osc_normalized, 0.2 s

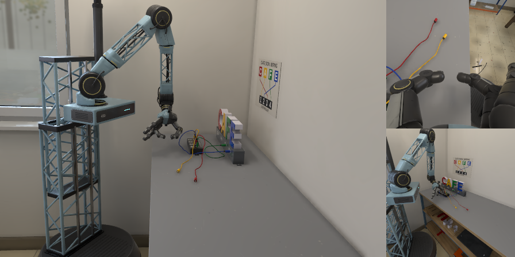R 423 177 113, 40 -62 -67, -82 -58 4, 25, tips 0 -25 158, 30 125 157, 0 24 160, -30 122 159. Base. Camera 1334 -1477 630, -41 88 -24, 90 43 4

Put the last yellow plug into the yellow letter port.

[0.148, -0.233, -0.037, 0.011, 0.043, -0.170, 0.67, 0.000, 0.000, 0.000, 0.000, 0.000, 0.000, 0.000, 0.000, 0.000, 0.000, 0.000, 0.000, 0.000, 0.000, 0.000]
